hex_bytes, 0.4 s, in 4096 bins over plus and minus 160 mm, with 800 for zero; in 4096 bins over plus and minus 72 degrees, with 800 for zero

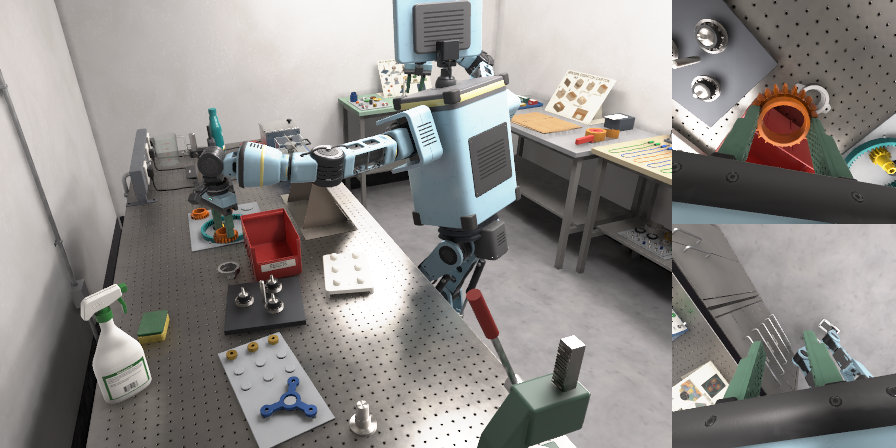R 307 469 2110, -12 98 14, 99 12 1, 41. L -355 647 1246, 0 100 0, -69 0 72, 51. Base. Camera 833, -2 46 89, 100 5 0

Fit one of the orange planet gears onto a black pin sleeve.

8008008008008008009FC800800800800800800A134219BF84D
